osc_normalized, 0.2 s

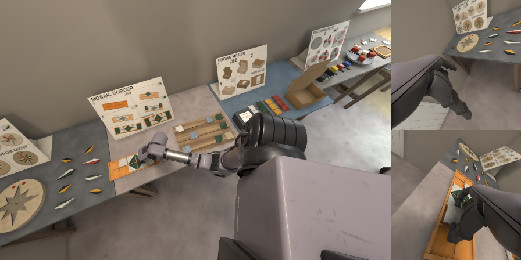R 496 -251 21, 1 0 -100, 91 42 0, 26, tips 15 19 109, 23 75 110, 5 45 63, -12 43 56, -28 41 51. L 563 267 289, 0 0 -100, -100 0 0, 72, tips 15 12 123, 26 -105 125, 5 -44 74, -11 -40 66, -27 -38 60. Base. Head -78 61. Camera 173 -64 848, 10 -47 -88, -98 -20 0

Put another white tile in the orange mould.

[-0.003, 0.000, -0.045, 0.000, 0.000, -0.013, 0.77, 0.000, 0.000, 0.000, 0.000, 0.000, 0.000, 0.000, 0.000, 0.000, 0.000, 0.000, 0.000, 0.000, 0.000, 0.000, 0.000, 0.000, 0.000, 0.000, 0.000, 0.000, -0.49, 0.000, 0.000, 0.000, 0.000, 0.000, 0.000, 0.000, 0.000, 0.000, 0.000, 0.000, 0.000, 0.000, 0.000, 0.000, 0.000, 0.000, 0.000, 0.000, 0.000]
